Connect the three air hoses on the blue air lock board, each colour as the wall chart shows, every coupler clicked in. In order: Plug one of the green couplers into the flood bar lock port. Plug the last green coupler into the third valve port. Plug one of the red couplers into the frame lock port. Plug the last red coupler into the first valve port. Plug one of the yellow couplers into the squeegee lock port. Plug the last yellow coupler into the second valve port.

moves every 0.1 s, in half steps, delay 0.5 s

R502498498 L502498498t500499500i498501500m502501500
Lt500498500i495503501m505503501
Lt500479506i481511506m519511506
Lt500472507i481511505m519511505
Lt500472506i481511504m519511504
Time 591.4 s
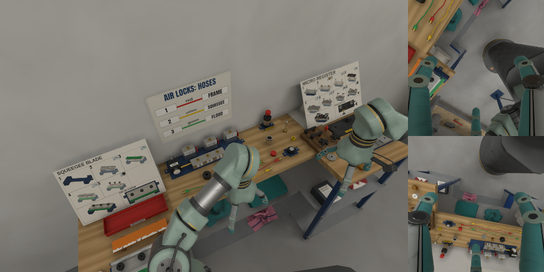C546 R596659355500600500401500490142t500418647i571541647m429541647e651629320 L512666334500600500599500511142t500582647i571459647m429459647e467636289

Lt500468500i481511501m519511501
Lt500465495i481511500m519511500
Lt500465491i481511499m519511499
Lt500467486i481511497m519511497
Lt500470482i484509496m516509496
Lt500473479i489506496m511506496
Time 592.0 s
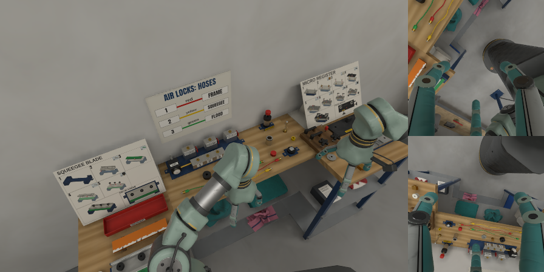C546 R596659355500600500401500490142t500418647i571541647m429541647e650629320 L512666334500600500599500511099t500555654i551471652m449471652e467637289

Lt500478477i494504497m506504497
Lt500482479i497502498m503502498
Lt500487479
Lt500493486
Lt500497492
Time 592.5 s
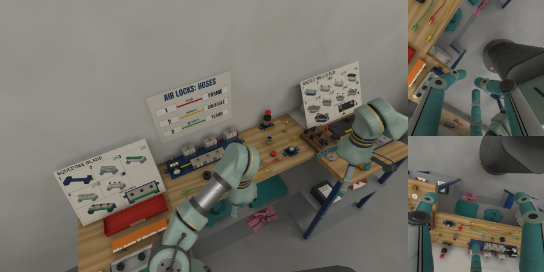C546 R596659355500600500401500490142t500418647i571541647m429541647e650629320 L512666334500600500599500511019t500500639i523487650m477487650e467637289

L502496496
L504496496
L504494496
L504496496
hold
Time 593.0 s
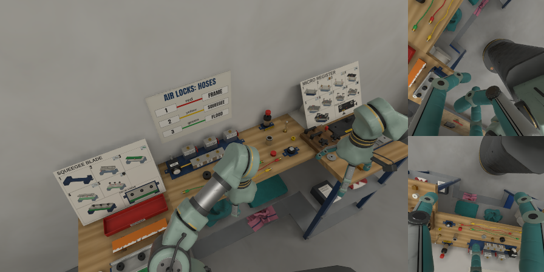C546 R596659355500600500401500490142t500418647i571541647m429541647e650629320 L512666334500600500599500511028t500472605i517491647m483491647e467637289

hold
hold
Rt500501499i498499499m502499499
Rt500509503i489493504m511493504
Rt500528507i481489505m519489505
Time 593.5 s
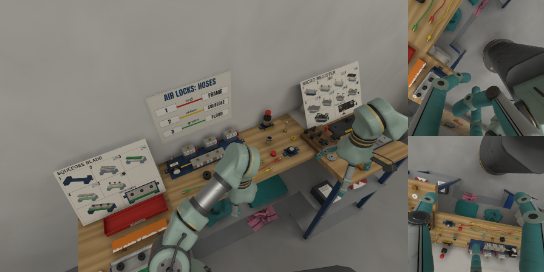C546 R596659355500600500401500490142t500418647i571541647m429541647e650629320 L512666334500600500599500511028t500471603i517491647m483491647e467636288

Rt500528506i481489504m519489504
Rt500530503i481489503m519489503
Rt500534497i481489501m519489501
Rt500534492i481489499m519489499
Rt500533488i481489498m519489498
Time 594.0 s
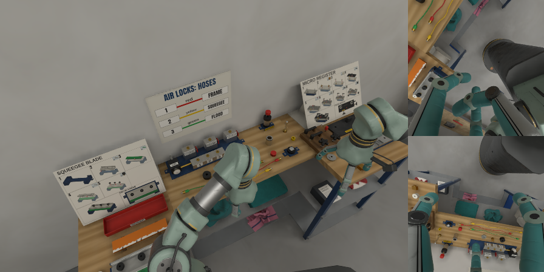C546 R596659355500600500401500490140t500421647i567539647m433539647e650629320 L512666334500600500599500511028t500471603i517491647m483491647e467636288

Rt500531483i481490496m519490496
Rt500528480i485492496m515492496
Rt500523479
Rt500519481i496497498m504497498
Rt500515484
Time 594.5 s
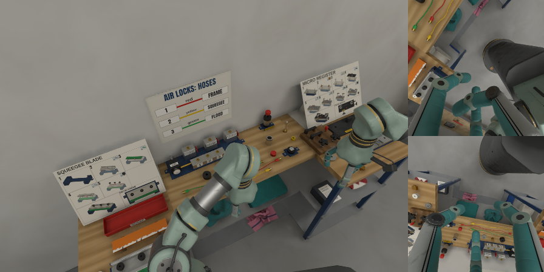C546 R596659355500600500401500490067t500468652i540523652m460523652e650629320 L512666334500600500599500511028t500471603i517491647m483491647e467636288

Rt500511482
Rt500506489
R502498496t500502494
R504496494t500500496
Rt500500496
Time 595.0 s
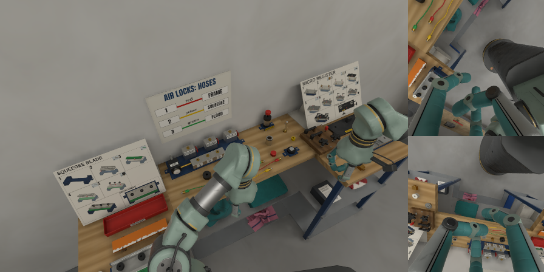C546 R596659355500600500401500490022t500517621i517510647m483510647e650629320 L512666334500600500599500511028t500471603i517491647m483491647e467636288

Rt500500496
Rt500500497
hold
hold
R502496498t500500501 L502494498
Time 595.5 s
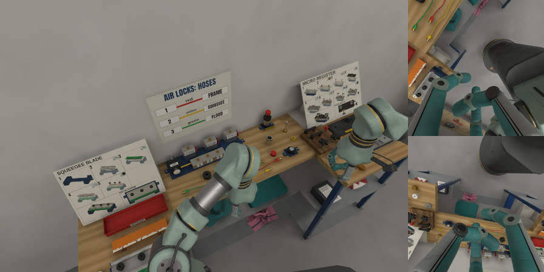C546 R596659355500600500401500490028t500528604i517509647m483509647e651629320 L512666334500600500599500511028t500471603i517491647m483491647e467636288

R502488498e496492504 L502486498e502490504
R502476498t500500502e496480504 L502474498e502478504
R502460496e498464504 L502462498e500464504
R502450496t500500502e496452502 L502450496e502452504
R502438496e492444498 L502438496e506444502
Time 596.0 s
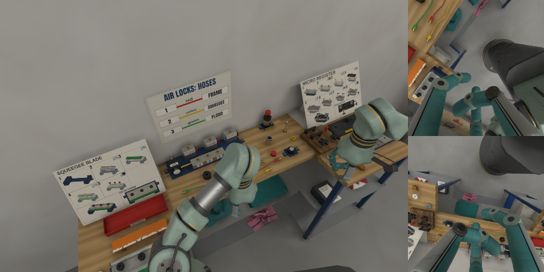C546 R597659354500600500401500490028t500528599i517509647m483509647e651629320 L512666334500600500599500511028t500471603i517491647m483491647e467636288

R502436498e492444498 L502436498e506442502
R502438498e492444498 L502438498e506442502
R502444498e494446502 L502442498e504446504
R502446498e496448502 L502444498e502448504
R502444498e496450502 L502444498e502448504
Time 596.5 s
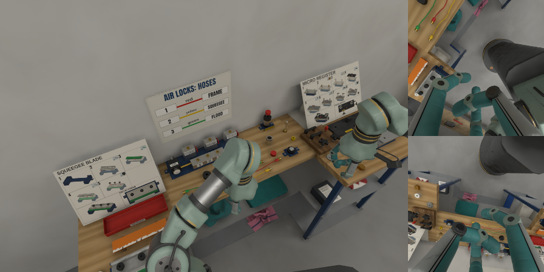C546 R597653354500600500401500490028t500528601i517509647m483509647e651623319 L512661334500600500599500511028t500471603i517491647m483491647e467631288

R502446498e496450504 L502448498e500450504
R502446498e496450504 L502446498e500450504
R502448496e496450504 L502446496e500450504
R502446496e496450502 L502444498e502448504
R502446496e496450502 L502446498e502448504
